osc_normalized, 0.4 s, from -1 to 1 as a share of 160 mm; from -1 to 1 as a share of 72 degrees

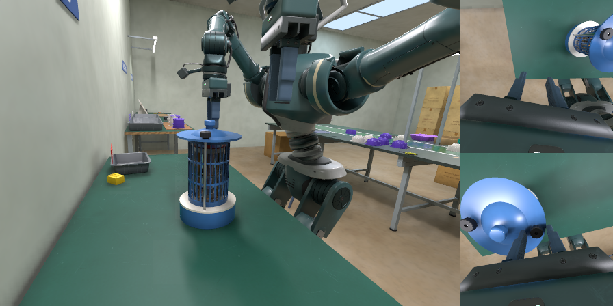R 375 89 251, 1 0 -100, -6 -100 0, 40. L 351 383 333, 0 0 -100, -26 -97 0, 40. Base. Camera 554 698 320, -35 -91 -24, -94 35 4

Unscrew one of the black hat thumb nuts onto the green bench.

[0.001, -0.001, -0.002, 0.000, 0.000, 0.000, 0.99, 0.000, 0.000, 0.000, 0.000, 0.000, 0.000, 0.27, 0.000, 0.000, 0.000]
